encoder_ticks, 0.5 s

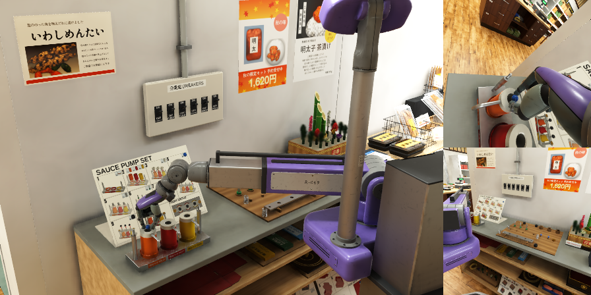R joints -63 91 152 1 -54 -2, 371 672 134, 0 0 -100, 43 90 0, 0, tips 15 34 122, 16 64 122, 7 33 70, -8 28 64, -17 31 56. Torso joints 630. Base. Camera -939 933 925, 86 -35 -36, -38 -92 0
1331,3078,152,2062,1438,2026,0,15,34,122,16,64,122,7,33,70,-8,28,64,-17,31,56,630,0,0,2048

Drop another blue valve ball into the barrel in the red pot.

1331,3093,152,2062,1423,2026,9,15,27,122,16,69,122,7,35,76,-9,29,70,-18,31,61,630,0,0,2048
